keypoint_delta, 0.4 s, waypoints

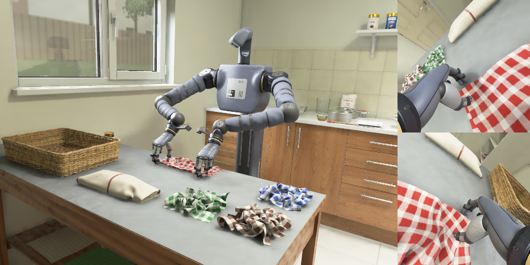R -162 447 1428, -1 100 -1, -70 -2 -71, 53, tips 15 13 125, 23 81 126, 6 81 126, -10 40 66, -22 39 60. L 38 448 1263, 0 100 -1, 57 1 82, 37, tips 15 -21 124, 23 -73 126, 6 -72 126, -10 -40 66, -22 -39 60. Base. Camera 463, 1 21 98, 100 -4 0

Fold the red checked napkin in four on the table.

R499502498498500500505502508t500504500i500496500m500495500r500500500l501500499 L501502500494501495501501505t501496500i500506499m500505499r499500500l500500500 B500500500
